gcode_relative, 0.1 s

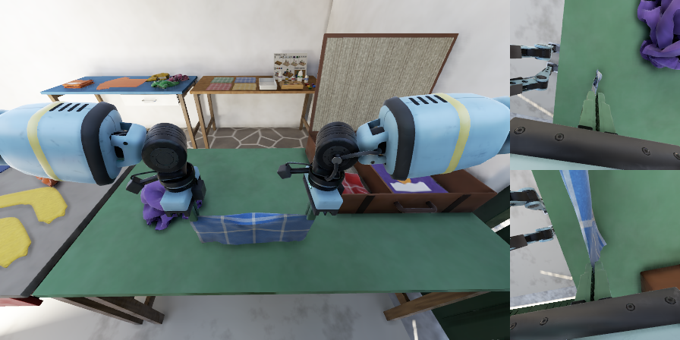R 427 -146 996, -2 1 -100, 100 1 -2, 2. L 424 159 995, -2 0 -100, 100 1 -2, 2. Base. Head 0 41. Camera 170 0 1377, 75 0 -66, 0 -100 0

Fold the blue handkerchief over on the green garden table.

T1 G91 G1 X-23.1 Y-2.5 Z-0.3 A-0.1 B0.5 C0.0 S2.0
T2 G91 G1 X-22.9 Y-2.5 Z0.2 A0.0 B0.6 C0.0 S0.7
